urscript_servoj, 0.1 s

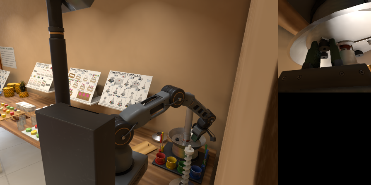R joints 34 61 64 21 60 -112, 571 -275 139, 13 28 -95, -92 39 -1, 23. Torso joints 580. Base. Camera -481 -359 727, 86 42 -28, 44 -90 4
servoj([0.5928, 1.0716, 1.1150, 0.3594, 1.0390, -1.9572])
rq_move(192)
set_torso([0.580])
set_base([0.000, 0.000, 0.0000])

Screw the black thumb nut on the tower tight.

servoj([0.5927, 1.0728, 1.1129, 0.3589, 1.0411, -1.9574])
rq_move(160)
set_base([0.000, 0.000, -0.0001])
